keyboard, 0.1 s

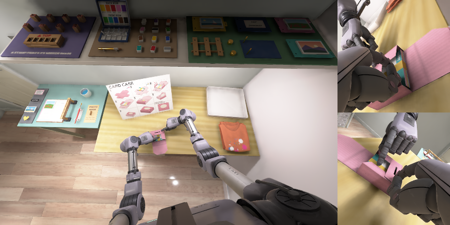R 2 908 223, -26 96 -6, -94 -26 -19, 0, tips 33 78 94, 26 110 122, 5 40 64, -11 38 58, -27 36 55. L -141 911 135, 10 98 19, -91 17 -37, 0, tips 33 -77 95, 26 -109 122, 5 -40 64, -11 -38 58, -27 -36 55. Base. Camera 927, 0 93 37, 100 0 0

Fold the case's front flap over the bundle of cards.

L> a1 r4 s2 i3 q1 l1
